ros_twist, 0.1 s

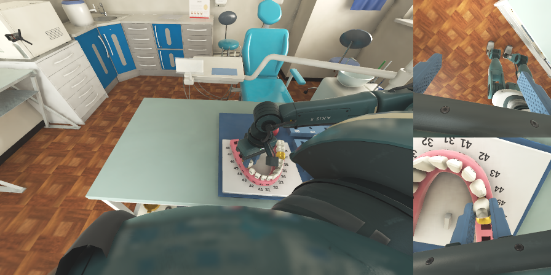R 276 -319 81, 0 0 -100, 12 99 0, 21. L 361 321 471, 0 0 -100, 0 -100 0, 110. Base. Head -30 48. Camera 97 -39 539, 58 -33 -74, -50 -87 0

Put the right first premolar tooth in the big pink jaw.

right_twist: {linear: {x: 0.000, y: 0.001, z: -0.031}, angular: {x: 0.00, y: 0.00, z: 0.00}}
right_gripper: {position: 0.012}
left_twist: {linear: {x: 0.000, y: 0.000, z: 0.000}, angular: {x: 0.00, y: 0.00, z: 0.00}}
left_gripper: {position: 0.110}
cmd_vel: {linear: {x: 0.000, y: 0.000}, angular: {z: 0.00}}
head: {pan: 0.00, tilt: 0.00}
